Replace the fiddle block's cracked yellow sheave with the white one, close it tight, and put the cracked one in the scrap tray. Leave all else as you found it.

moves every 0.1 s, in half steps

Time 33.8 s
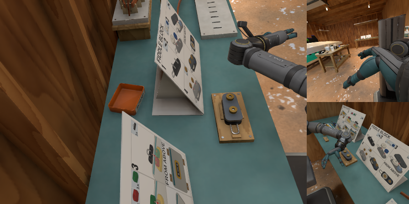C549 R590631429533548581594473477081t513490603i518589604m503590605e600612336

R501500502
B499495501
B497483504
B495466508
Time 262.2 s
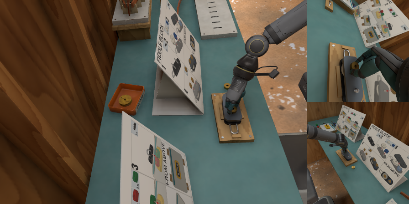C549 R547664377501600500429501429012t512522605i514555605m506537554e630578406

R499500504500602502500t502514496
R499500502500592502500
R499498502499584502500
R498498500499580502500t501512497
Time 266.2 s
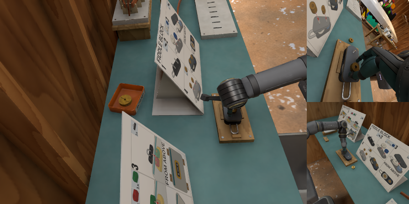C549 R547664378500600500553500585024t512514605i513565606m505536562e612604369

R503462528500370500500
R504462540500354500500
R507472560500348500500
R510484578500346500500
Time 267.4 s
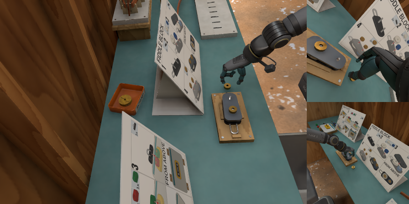C549 R550658404501600500402501517024t512514605i513565606m505536562e645574401

R503504536500436500500
R502504532500436500500
R501506529500436502500
R500506533499424502500
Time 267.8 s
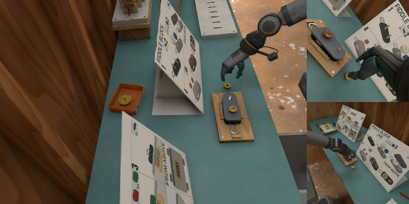C549 R551659410501600500401501484024t512514605i513565606m505536562e643574402

R502512541499398502500
R503522543499394502500
R500540533499420502500
R501552518499456502500
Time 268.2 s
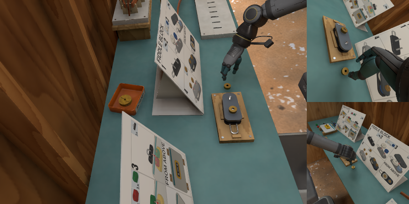C549 R552661415501600501418501442024t512514605i513565606m505536562e632578404

R500558508
R501548504
R500532502
hold
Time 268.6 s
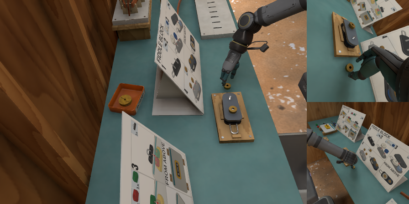C549 R552670417500600500426500432024t512514605i513565606m505536562e626580404

hold
hold
R500500500
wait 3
R500500498
hold
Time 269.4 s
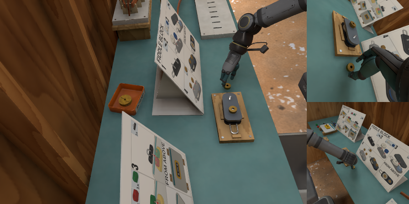C549 R552670417500600500426500433024t512514605i513565606m505536562e626581404

hold
hold
hold
R500512498500502500500
R501524496500504500500
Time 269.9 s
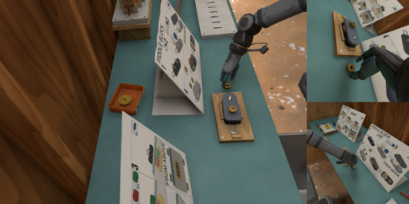C549 R552671416500600500426500433024t512514605i513565606m505536562e626581404

R501532496
R500530498500504500500
R500520498
R500512500
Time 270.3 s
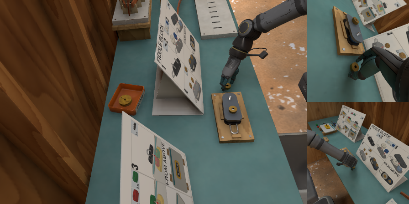C549 R552675416500600500425500434024t512514605i513565606m505536562e624582404

hold
Rt500504500i500495500
Rt500506500i500493500
Ri500493499
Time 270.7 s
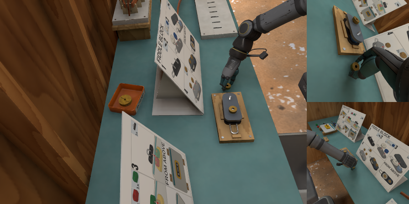C549 R552676416500600500424500434018t513518605i513560606m505536562e624582404

Rt500506499i500492499
Rt500506500i500493500
Ri500497500
Rt500504499i500497499
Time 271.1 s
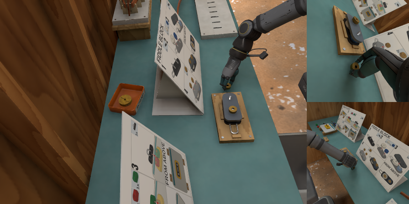C549 R552676416500600500424500434013t513521605i513556606m505536562e624582404

Rt501508497i501492497m500500498
Rt501512496i502488496m501500497
hold
Rt501513497i502488497m500500497
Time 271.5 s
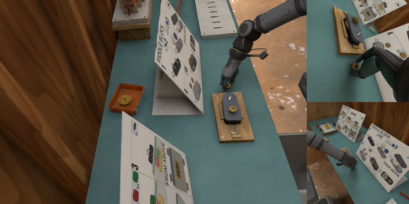C549 R552676416500600500424500434012t513522604i513555605m506536560e624582404

Rm500500497
hold
hold
R498472500t501512497m500500497
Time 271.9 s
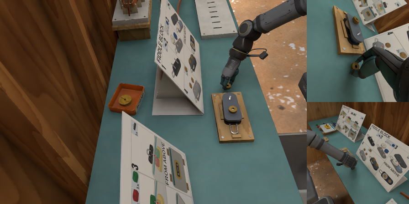C549 R552676416500600500424500434011t513522604i513556605m506536557e624582404

R498446500500492500500
R499414494500456500500e511494495
R497402482500414500500
R493414458500382500500m500501499
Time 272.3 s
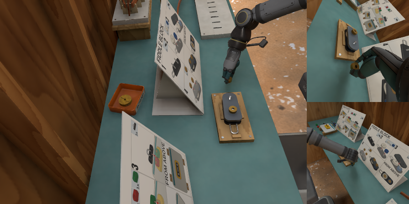C549 R552666415499600500437500423011t513522604i513556605m505536554e626581404

R489438433500364498500
R486464413500360498500
R483484403500356498500
R485496409500358498500
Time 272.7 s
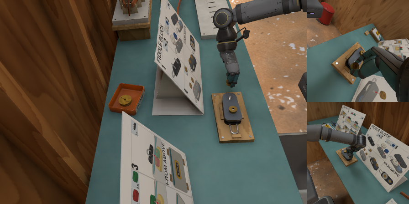C549 R549658401500600501515501401012t513522604i513556605m505537553e615587403

R488506422498358499500
R492514446498358499500e426586469
R496520468498366499500e438582466
R498516486500402498500
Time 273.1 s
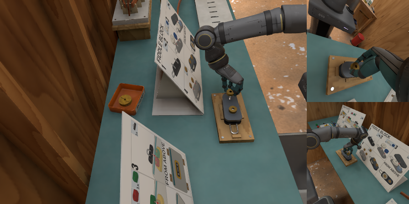C549 R548660392500600500579500438012t513522604i513556605m505537553e603600399

R500510494500444500500
hold
hold
R500500502500498500500
